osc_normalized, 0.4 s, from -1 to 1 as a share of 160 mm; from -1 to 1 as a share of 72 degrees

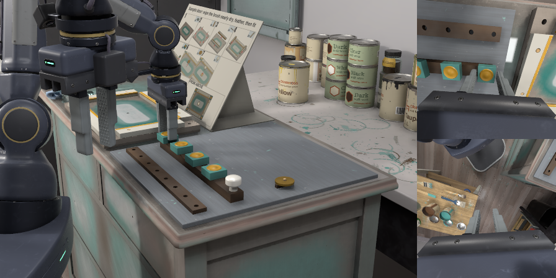R 353 -184 237, -1 0 -100, 50 86 0, 26. L 316 379 50, 0 0 -100, -58 81 0, 43. Base. Camera 587 -814 480, -14 93 -35, 99 14 -1

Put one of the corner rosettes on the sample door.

[0.000, 0.000, 0.000, 0.000, 0.000, 0.000, 0.52, 0.001, 0.003, 0.031, 0.000, 0.002, 0.000, 0.51, 0.000, 0.000, 0.000]
